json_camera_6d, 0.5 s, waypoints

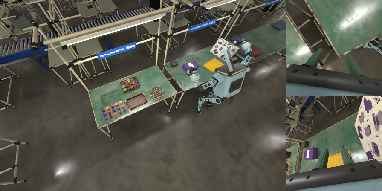R 1585 -949 2164, -67 2 74, 73 -17 66, 35. L 723 -313 1888, -6 34 94, 94 33 -6, 70. Base. Camera 2548, -4 -52 -85
{"right": {"position": [1.585, -0.949, 2.164], "rotation": [-0.139, -0.985, -0.104, 0.729, -0.173, 0.662], "gripper": 0.035}, "left": {"position": [0.723, -0.313, 1.888], "rotation": [0.331, -0.882, 0.335, 0.942, 0.331, -0.060], "gripper": 0.070}, "base": [0.000, 0.000, 0.000]}

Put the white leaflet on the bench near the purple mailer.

{"right": {"position": [1.587, -0.949, 2.164], "rotation": [-0.139, -0.985, -0.104, 0.729, -0.173, 0.662], "gripper": 0.035}, "left": {"position": [0.724, -0.314, 1.889], "rotation": [0.332, -0.882, 0.335, 0.942, 0.332, -0.059], "gripper": 0.070}, "base": [0.000, -0.083, -0.001]}
